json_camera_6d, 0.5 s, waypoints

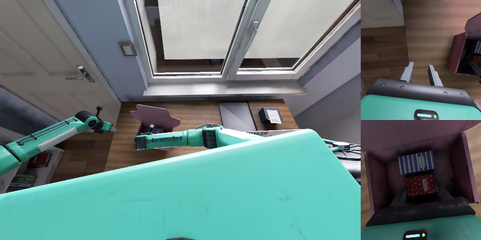R -186 138 884, 8 8 99, 98 17 -9, 74. L -449 62 819, 4 31 95, 98 19 -11, 40. Base. Head -12 60. Camera 890, 0 -50 -87
{"right": {"position": [-0.186, 0.138, 0.884], "rotation": [0.175, -0.982, 0.069, 0.981, 0.168, -0.094], "gripper": 0.074}, "left": {"position": [-0.449, 0.062, 0.819], "rotation": [0.217, -0.929, 0.298, 0.975, 0.193, -0.110], "gripper": 0.040}, "base": [0.000, 0.000, 0.000], "head": [-0.211, 1.049]}

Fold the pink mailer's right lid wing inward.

{"right": {"position": [-0.184, 0.139, 0.888], "rotation": [0.174, -0.982, 0.079, 0.981, 0.167, -0.096], "gripper": 0.089}, "left": {"position": [-0.448, 0.063, 0.820], "rotation": [0.217, -0.929, 0.299, 0.975, 0.192, -0.111], "gripper": 0.040}, "base": [0.000, 0.000, 0.000], "head": [-0.210, 1.049]}
